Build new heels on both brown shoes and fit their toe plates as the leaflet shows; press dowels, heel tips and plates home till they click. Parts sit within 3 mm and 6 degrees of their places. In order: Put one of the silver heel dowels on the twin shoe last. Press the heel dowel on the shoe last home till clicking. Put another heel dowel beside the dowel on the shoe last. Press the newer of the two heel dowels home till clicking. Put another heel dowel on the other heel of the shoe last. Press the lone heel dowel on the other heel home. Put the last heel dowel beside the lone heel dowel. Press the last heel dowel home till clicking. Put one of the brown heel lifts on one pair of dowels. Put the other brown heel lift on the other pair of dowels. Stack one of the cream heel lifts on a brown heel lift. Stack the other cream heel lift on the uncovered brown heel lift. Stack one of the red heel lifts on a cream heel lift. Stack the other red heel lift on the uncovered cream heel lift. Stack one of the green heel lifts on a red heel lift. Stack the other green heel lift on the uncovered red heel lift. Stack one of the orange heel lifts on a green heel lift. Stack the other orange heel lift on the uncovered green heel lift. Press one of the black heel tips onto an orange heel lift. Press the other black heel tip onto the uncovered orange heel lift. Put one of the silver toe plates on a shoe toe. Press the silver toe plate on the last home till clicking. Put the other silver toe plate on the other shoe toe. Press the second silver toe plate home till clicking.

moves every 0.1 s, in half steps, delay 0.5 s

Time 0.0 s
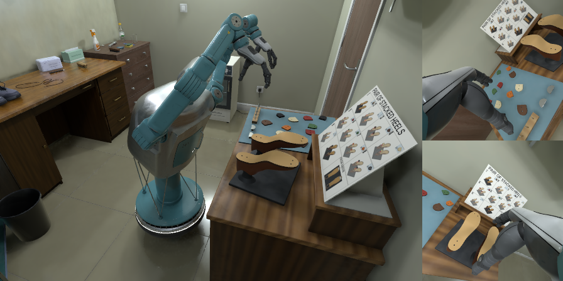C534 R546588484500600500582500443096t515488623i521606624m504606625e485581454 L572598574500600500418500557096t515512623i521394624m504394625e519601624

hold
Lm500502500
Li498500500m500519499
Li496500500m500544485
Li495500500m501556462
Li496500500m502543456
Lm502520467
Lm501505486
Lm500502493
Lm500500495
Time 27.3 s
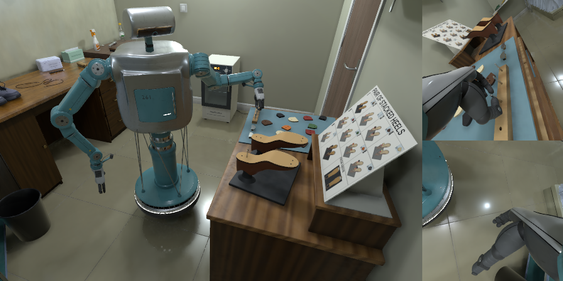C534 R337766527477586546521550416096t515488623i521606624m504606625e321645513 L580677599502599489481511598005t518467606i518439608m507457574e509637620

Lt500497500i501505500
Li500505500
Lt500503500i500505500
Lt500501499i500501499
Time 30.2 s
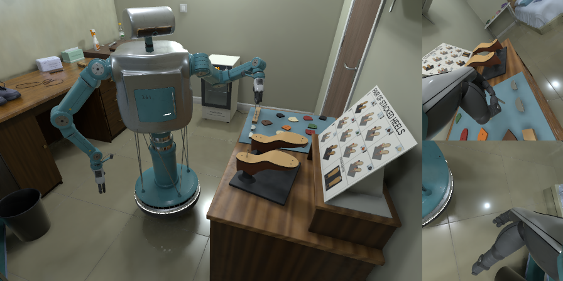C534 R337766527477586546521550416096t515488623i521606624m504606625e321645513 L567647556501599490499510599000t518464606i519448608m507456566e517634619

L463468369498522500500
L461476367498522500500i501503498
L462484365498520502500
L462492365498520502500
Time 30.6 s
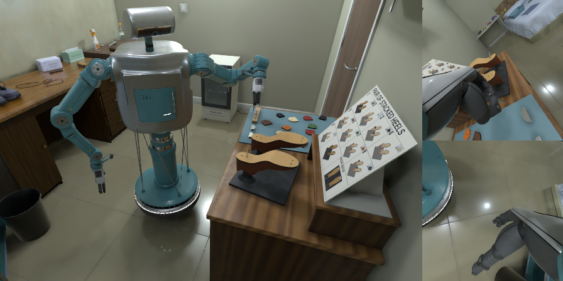C534 R337766527477586546521550416096t515488623i521606624m504606625e321645513 L559637530499600490514510599000t518464606i519447608m507456566e535629610

L462498365498518500500
L462502365498518500500
L464512365498516500500
L465528368496514499500e499410370
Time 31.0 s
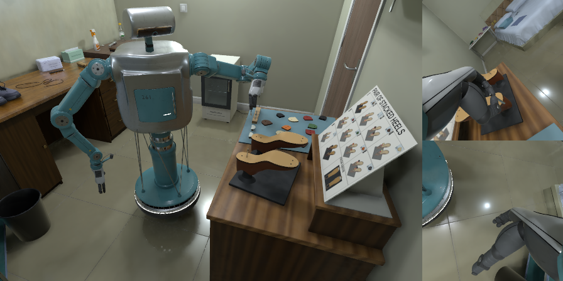C534 R337766527477586546521550416096t515488623i521606624m504606625e321645513 L550630503497600491529510595000t518464606i519448608m507456566e554616593

L472540389496510499500e489448384
L481546425496506499500e488480421
L493532460e493496458
L501516484
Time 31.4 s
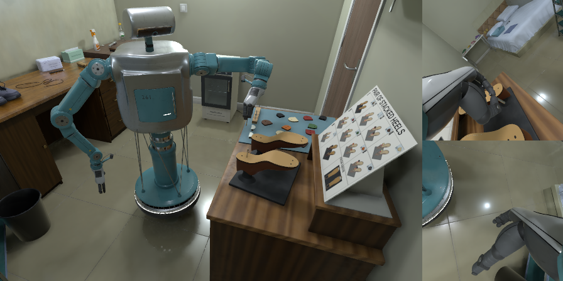C534 R337766527477586546521550416096t515488623i521606624m504606625e321645513 L542630476495600492542509590000t518464606i520448607m507456566e565595571

L501504494498500500500
hold
L502500500
hold
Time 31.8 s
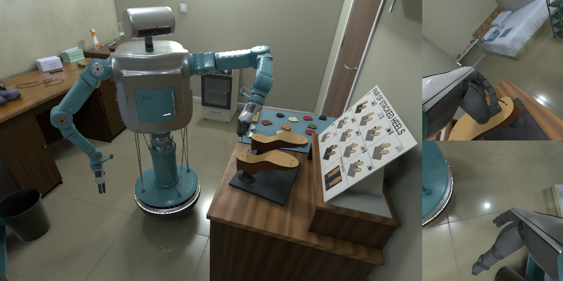C534 R337766527477586546521550416096t515488623i521606624m504606625e321645513 L535637454495600492549509586000t518464606i520448607m507456566e563581547

hold
hold
L503514496
L505528493
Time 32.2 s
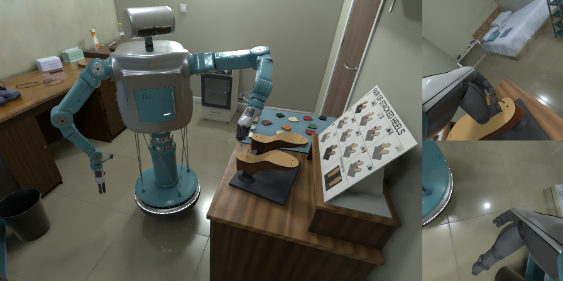C534 R337767527477586546521550416096t515488623i521606624m504606625e321645513 L535639452495599491550510586000t518464606i520448607m507456566e563582545

L506536489
L504532489
L502522490e499496486
L501514494e496492487
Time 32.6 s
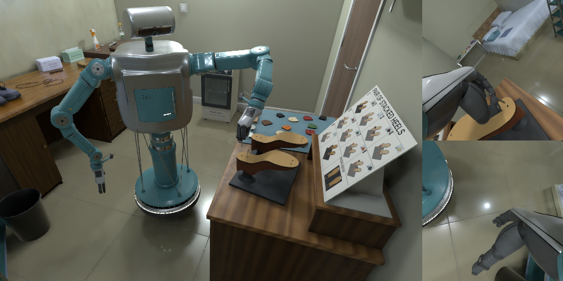C534 R337767527477586546521550416096t515488623i521606624m504606625e321645513 L535639452495599491550511586000t518464606i520448607m507456566e563582545

L501506494
L501506494
L499506496
L498506500
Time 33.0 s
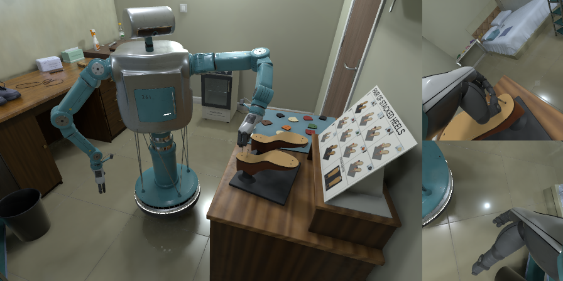C534 R337767527477586546521550416096t515488623i521606624m504606625e321645513 L536646450495599491550510586000t518464606i520448607m507456566e562583543

hold
hold
hold
hold
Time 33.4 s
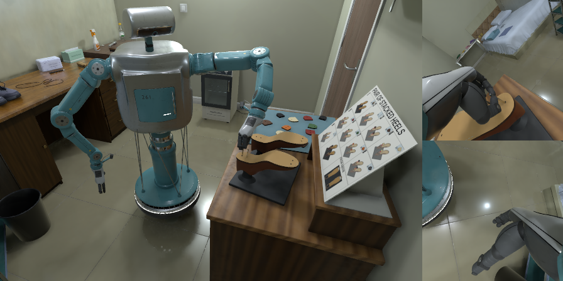C534 R337766527477586546521550416096t515488623i521606624m504606625e321645513 L536648449495599491550510586000t518464606i520448607m507456566e562582541

hold
L498502498t500495499i500505498m500499499
L496504497t501494498i501506497m500499498
L498506500
L500508500t501493497m500499498
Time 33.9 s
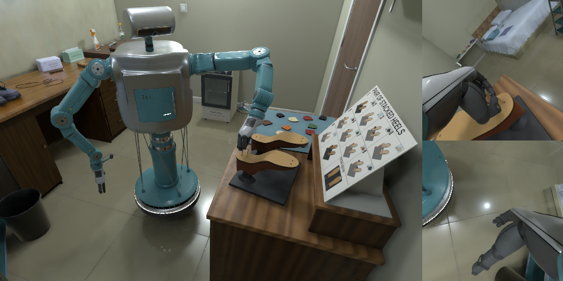C534 R337767527477586546521550416096t515488623i521606624m504606625e321645513 L536648449495599491550510586000t518464606i520448607m507456566e562582540

L500508500i501506496
Lt501495498i500505497m500500499
L500502502t501499499i500502499m500501500
L500500502t500501500i499500500m500501501
L500498500t500502500i500499500
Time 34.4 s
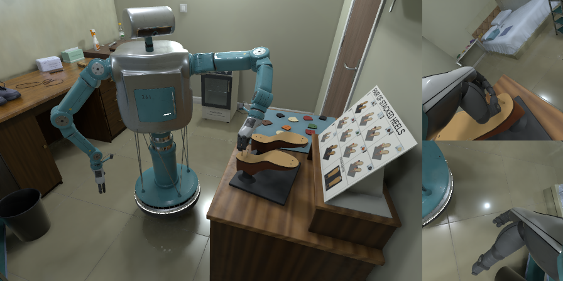C534 R337767527477586546521550416096t515488623i521606624m504606625e321645513 L535649448495599491550511586000t518463606i520448608m507455564e561582540

L500496500t500502500i500498500
L500480500t500503501i500497500
L500464500502500498500t500505500i500493500m500500502
L505466507t500504500i499493500m500501505
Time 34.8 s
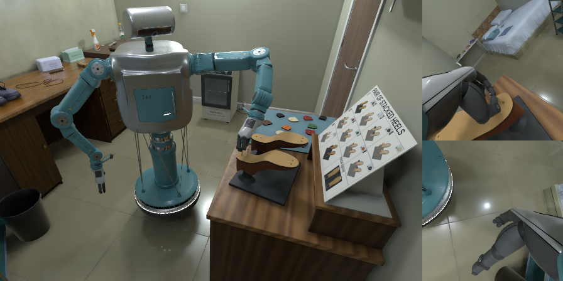C534 R337767527477586546521550416096t515488623i521606624m504606625e321645513 L535649448495599491550511586000t517463606i520448608m507455563e561582540

L508480514502500498500t500501500m500500506
L511494518t500498500m499500506
L509502516502500500500i499499500m499500505
L504514509
